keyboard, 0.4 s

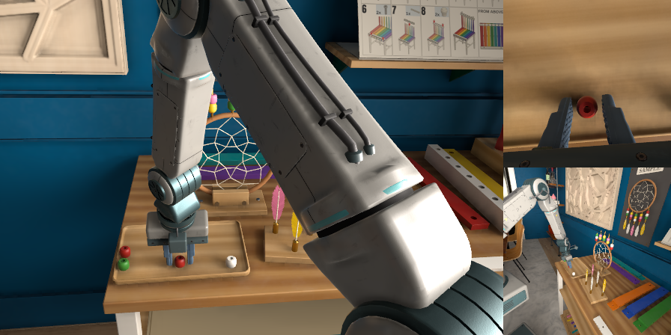R -118 564 643, -3 97 24, 99 0 14, 31. Base. Camera 590, 2 48 88, 100 -5 0

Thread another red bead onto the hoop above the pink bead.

> f2
